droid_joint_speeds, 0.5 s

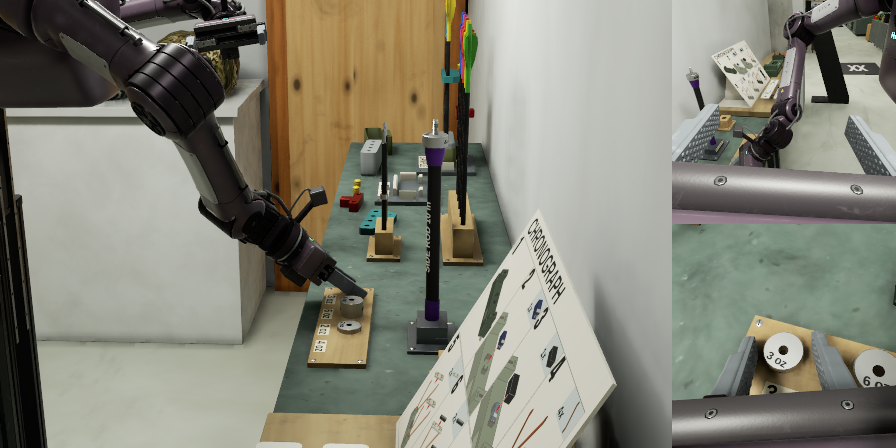R joints 66 38 -126 101 18 -47 -89, 504 -85 25, 73 23 -64, 30 -95 0, 47. L joints -48 54 48 139 -50 53 -138, 296 156 382, 9 -99 -7, -99 -8 -14, 110. Torso joints 780. Base. Camera 478 -1564 583, 0 96 -29, 100 0 -1

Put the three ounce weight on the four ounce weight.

[0.00, 0.00, 0.00, 0.00, 0.00, 0.00, 0.00, 0.78, 0.00, 0.00, 0.00, 0.00, 0.00, 0.00, 0.00, 0.00, 0.000, 0.000, 0.000, 0.000]
